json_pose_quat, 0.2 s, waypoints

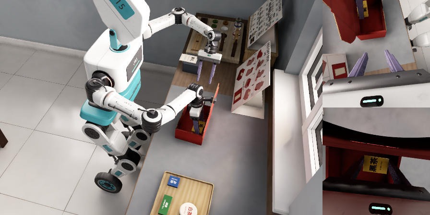R 529 -51 64, 20 -2 -98, -3 -100 1, 84. L 480 216 159, -1 -42 -91, -100 2 0, 60. Base. Camera 629 -1070 1298, -20 65 -74, 95 32 2
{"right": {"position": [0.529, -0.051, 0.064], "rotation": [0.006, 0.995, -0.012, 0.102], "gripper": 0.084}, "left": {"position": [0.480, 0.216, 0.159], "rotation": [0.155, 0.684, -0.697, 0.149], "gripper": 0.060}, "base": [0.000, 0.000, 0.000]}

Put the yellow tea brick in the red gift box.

{"right": {"position": [0.530, -0.052, 0.026], "rotation": [0.002, 0.994, -0.010, 0.105], "gripper": 0.074}, "left": {"position": [0.481, 0.216, 0.159]}}
